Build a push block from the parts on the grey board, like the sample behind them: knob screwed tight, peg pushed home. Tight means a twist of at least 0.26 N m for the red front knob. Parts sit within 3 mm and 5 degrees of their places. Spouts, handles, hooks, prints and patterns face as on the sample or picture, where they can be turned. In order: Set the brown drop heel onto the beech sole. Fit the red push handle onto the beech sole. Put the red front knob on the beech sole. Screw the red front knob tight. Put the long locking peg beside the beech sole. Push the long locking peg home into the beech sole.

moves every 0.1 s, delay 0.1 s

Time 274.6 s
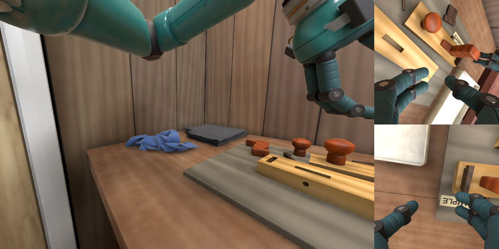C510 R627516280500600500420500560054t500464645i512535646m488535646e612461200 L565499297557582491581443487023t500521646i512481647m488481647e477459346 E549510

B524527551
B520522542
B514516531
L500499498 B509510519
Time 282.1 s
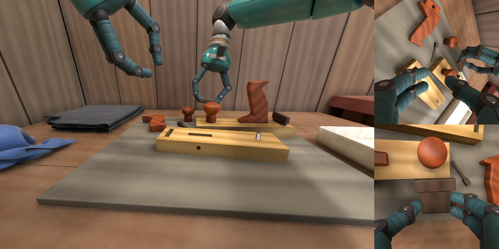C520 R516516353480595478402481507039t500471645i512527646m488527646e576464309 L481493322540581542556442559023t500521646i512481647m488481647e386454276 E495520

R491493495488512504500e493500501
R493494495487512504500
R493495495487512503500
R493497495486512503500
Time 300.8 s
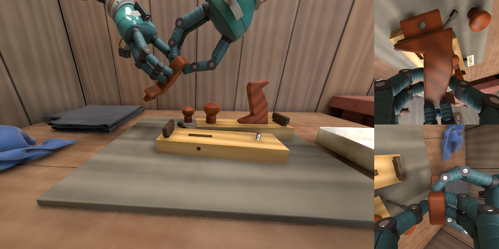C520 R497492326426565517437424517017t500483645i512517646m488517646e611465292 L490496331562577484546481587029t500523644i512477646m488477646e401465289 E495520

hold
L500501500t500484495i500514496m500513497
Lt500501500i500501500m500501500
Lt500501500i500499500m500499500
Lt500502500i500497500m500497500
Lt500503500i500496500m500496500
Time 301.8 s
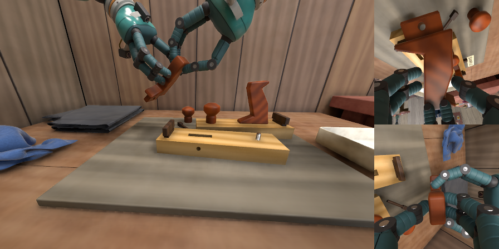C520 R497492326426566517437424517017t500483645i512517646m488517646e611465292 L490497331562577484546481587046t500532645i512469647m488469646e401465289 E495520

hold
L497496501m500499500
R501499499 L491489502
L486483503
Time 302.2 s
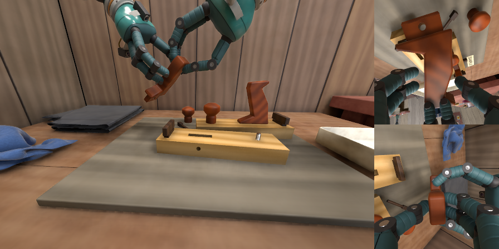C520 R497492326426566517437424517017t500483645i512517646m488517646e611465292 L489495331562577484546481587052t500536646i512466647m488466646e401465289 E495520

R501499499 L486482504
R502499499 L489486504
R503498498501500499500 L494493502
R507498492502498497500
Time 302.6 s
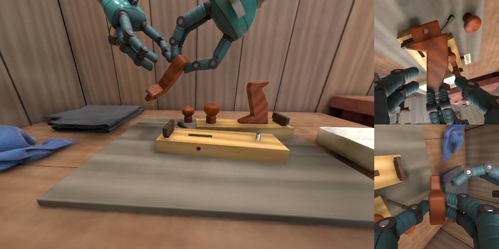C520 R498492326426566517437425517017t500483645i512517646m488517646e611464291 L484489332562577484546481587052t500536646i512466647m488466646e399461287 E495520

R512498483504495495500
R513497480506491493500
R511498485507488492500
R507499491507486491500
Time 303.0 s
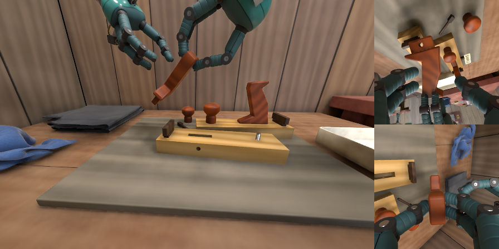C520 R502491319431570515429429505017t500483645i512517646m488517646e614462288 L483489332562577484546481587052t500536646i512466647m488466646e399461287 E495520

R504499495506485490500
R502499496506485490500
R501500497506485491500
R501500498506485491500
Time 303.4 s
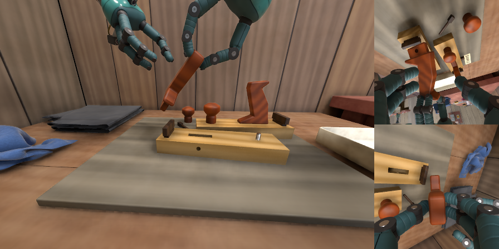C520 R504491317439579508421441482017t500483645i512517646m488517646e612460290 L483489332562577484546481587052t500536646i512466647m488466646e399461287 E495520

R501500498506485491500
R501500499506485491500
R500500499506485491500
R500500500506485490500
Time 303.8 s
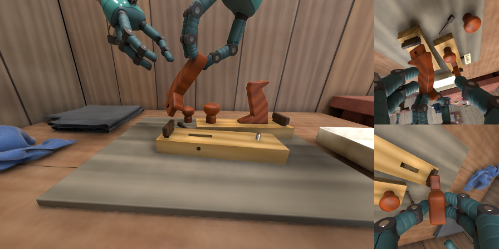C520 R505491316449586503421454460017t500483645i512517646m488517646e606459294 L483489332562577484546481587052t500536646i512466647m488466646e399461287 E495520

R500500500506485490500
R500500499506485491500t500530484m500474488e485492508
R500500499506486491500
R500500499506485491500
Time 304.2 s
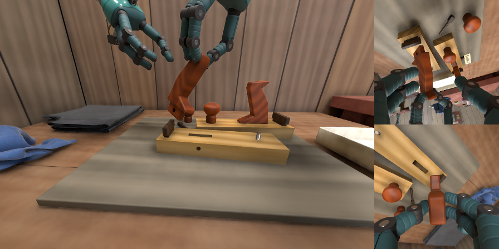C520 R505491316461592501427470439017t500483645i512517646m488517646e600456298 L483489332562577484546481587052t500536646i512466647m488466646e399461287 E495520

R500500499505485491500
R500500499505485491500
R500500498505485491500
R501499498505484491500
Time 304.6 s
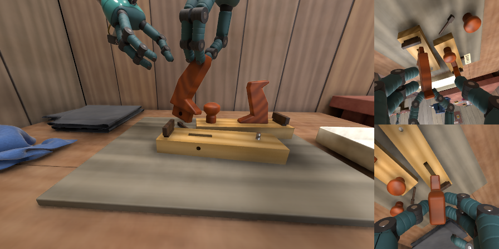C520 R506491315474597501440484422017t500483645i512517646m488517646e594454301 L483489332562577484546481587052t500536646i512466647m488466646e399461287 E495520

R502499498504484491500
R502499497503484491500
R502500497502484491500
R503499496501484492500e489494503
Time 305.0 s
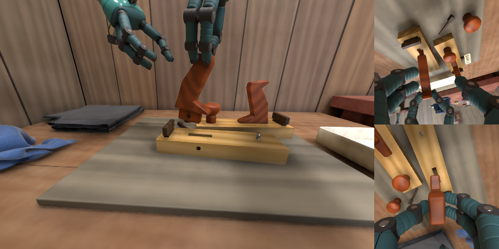C520 R507491314489599501462497408017t500483645i512517646m488517646e586452304 L483489332562577484546481587052t500536646i512466647m488466646e399461287 E495520

R504499496500484492500e490493502 Le499496499
R503503496500487493500
R502510498500491495500
R502513499500495497500
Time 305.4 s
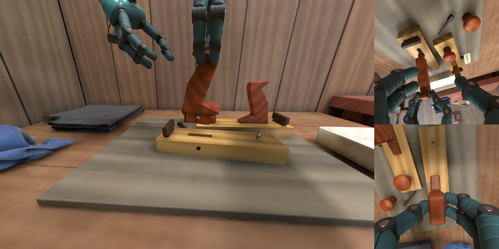C520 R508492312498600500479500402017t500483645i512517646m488517646e583450305 L483488332562577484546481587052t500536646i512466647m488466646e399460287 E495520

R501506499500498499500
hold
hold
R500500500500500500500
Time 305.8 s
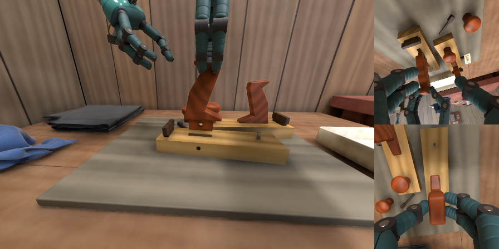C520 R509495312499600500482500402017t500483645i512517646m488517646e583451305 L483489332562577484546481587052t500536646i512466647m488466646e399460287 E495520

R500502501499500500500
R500505501497499501500
R499508500497499501500
R500511500
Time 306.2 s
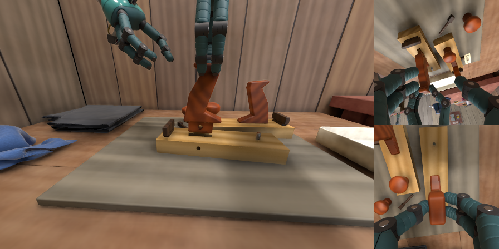C520 R509496312499600498483497402017t500483645i512517646m488517646e583452306 L483489332562577484546481587052t500536646i512466647m488466646e399460287 E495520

R500513499499500500500
R500514499
R500518500
R501520500499500499500
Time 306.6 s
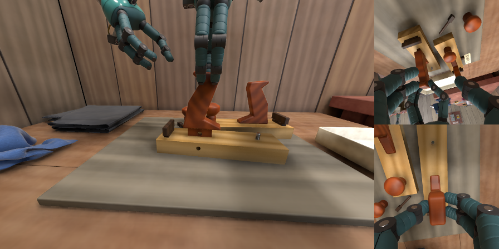C520 R509500312498600497483497402017t500483645i512517646m488517646e583455306 L483489332562577484546481587052t500536646i512466647m488466646e399460288 E495520

R500517500
R500512500
hold
hold
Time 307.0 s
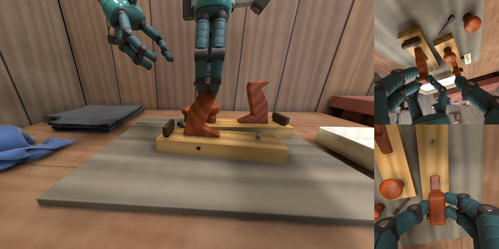C520 R509504312499600497483496402017t500483645i512517646m488517646e584457306 L483489332562577484546481587052t500536646i512466647m488466646e399460287 E495520

R501509499499500499500
R502510499
R502510499t500531483m500475489
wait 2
R501505500
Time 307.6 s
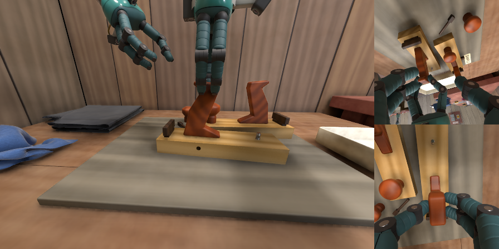C520 R509504312499600497483496402017t500483645i512517646m488517646e584457306 L483489332562577484546481587052t500536646i512466647m488466646e399460287 E495520

R500501500500500500500t500524489i500482493m500481493
R500500500t500508497i500493498m500493498
Rt500499500i500501500m500501500
Rt500498500i500502500m500502500
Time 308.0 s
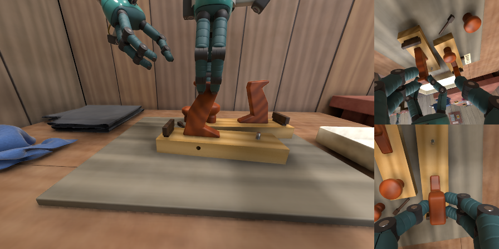C520 R509503312498600497483496402018t500482645i512518646m488518647e584457306 L483489332562577484546481587052t500536646i512466647m488466646e399460287 E495520

Rt500497500i500503500m500503500
Rt500497500i500504500m500503500
Rt500492500i500507500m500507500
hold
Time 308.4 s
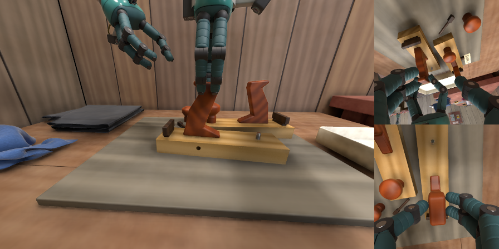C520 R509504312499600497483496402028t500478645i512523646m488522647e584457306 L483489332562577484546481587052t500536646i512466647m488466646e399460287 E495520

Ri500504500
hold
R500499500 L500501500t500504500i500496500m500496500
R500490501 L499503498499498503500t500512500i500487500m500487500
R500481503500501500500t500495500i500504500m500504499 L497507495499496506500t500515500i500484500m500484500
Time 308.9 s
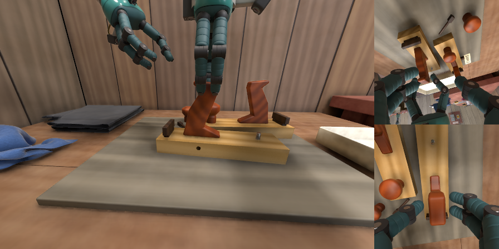C520 R509503312499600496483496402037t500472645i512527646m488527647e583456306 L483489332562577484546481587056t500537646i512464647m488464646e399460287 E495520

R498479511500505500500t500490500i500509500m500509499 L495510492499494509500
R496482521500509500500i500509500m500509500e493487500 L493513491498492512500
R495490531500514499500 L493515490498491514500
R493499536501517499500 L493516489499490515500
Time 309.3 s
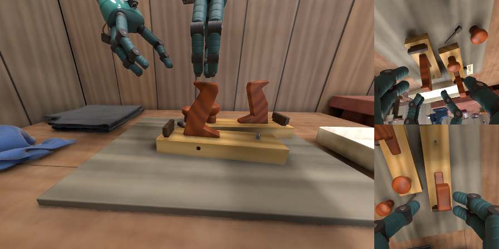C520 R508496317499600497476496403051t500465645i512533646m488533646e582453306 L481493329553584487540488591082t500550646i512451647m488451646e397458286 E495520

R491512537501518499500 L493517489500490515500
R489519537501518500500 L492516490500490514500t500501500
R490525535501518500500 L493516490500490513500
R492525533502518500500 L494515490500490513500
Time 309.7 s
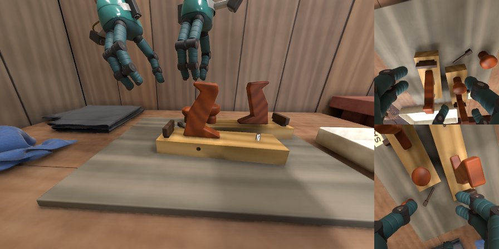C520 R504499332499600497452497413056t500463645i512536646m488536647e575454308 L478500325535593493528496596084t500551646i512450647m488450646e397454285 E495520

R494523532502518500500 L495512491500492511500
R495520531501518500500 L496508493500495507500
R496517530501518500500 L498504497500498503500
R497515528501517499500e482503502 L499501500500499501500
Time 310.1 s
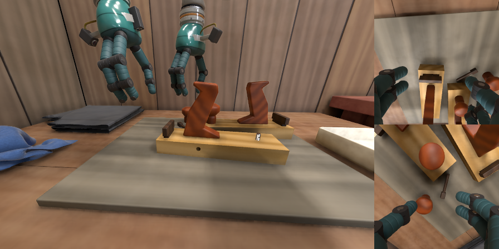C520 R501510348499600499428499431056t500463645i512536646m488536647e565460310 L475506321521598497516500599084t500551646i512450647m488450646e398451286 E495520

R498512523501514499500
R499508517501510500500 L500500500
R500504509
hold
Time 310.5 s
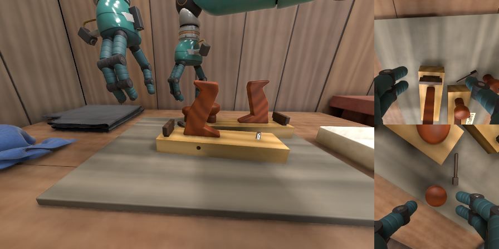C520 R501514357500600500417500445056t500463645i512536646m488536647e560461310 L475506321520598497515500599084t500551646i512450647m488450646e398451286 E495520

R500500500501500500500
hold
hold
R499508499
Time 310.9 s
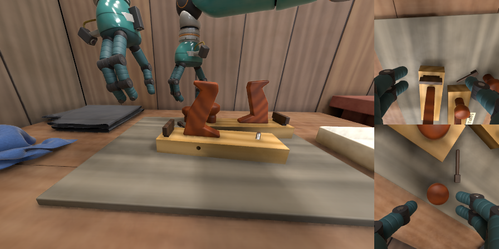C520 R501514358500600501416500446056t500463645i512536646m488536647e560461310 L475506321520598497515500599084t500551646i512450647m488450646e398451286 E495520

R499516499
R500519500
R500518500
R500517500
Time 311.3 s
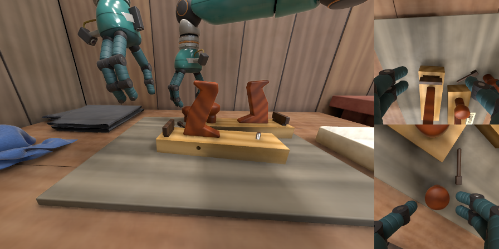C520 R501519357500600501416500446056t500463645i512536646m488536647e560464311 L475506321520598497515500599084t500551646i512450647m488450646e398451286 E495520

R499515500
R500509500
hold
hold
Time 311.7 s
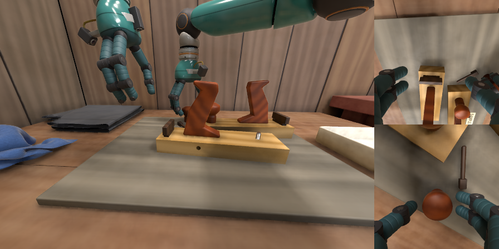C520 R501526357500600501416500446056t500463645i512536646m488536647e560467311 L475506321520598497515500599084t500551646i512450647m488450646e398451286 E495520

Rt500504500i500496500m500496500
Rt500505500i500495500m500495500
Rm500495500
Rt500505500i500495500m500495500
Rt500504500i500495500m500495500
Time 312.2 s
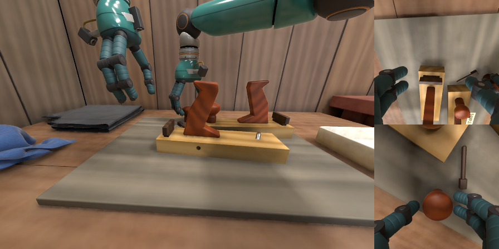C520 R501525357500600501416500446048t500467645i512532646m488532647e561467311 L475506321520598497515500599084t500551646i512450647m488450646e398451286 E495520

Rt500504500i500495500m500495500
Rt500504500i500495500m500495500
Rt500504500i500495500m500495500
Rt500504500i500495500m500495500
